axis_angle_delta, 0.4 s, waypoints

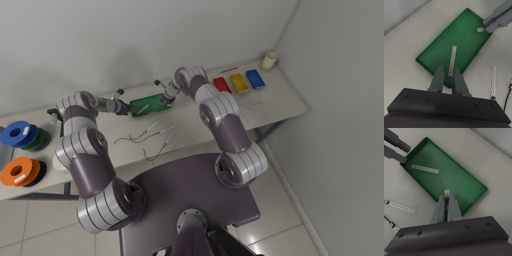R 610 -2 56, 30 42 -85, 82 -58 0, 11. L 613 179 52, 30 -50 -81, -85 -52 0, 23. Camera 4 -17 850, 42 -13 -90, -29 -96 0

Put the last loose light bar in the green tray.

right position: 3.1 3.3 0.2; rotation: 0.08 -0.02 1.00 6.7; gripper: 0.0
left position: -0.1 -0.1 0.1; rotation: -0.03 -0.18 -0.98 0.9
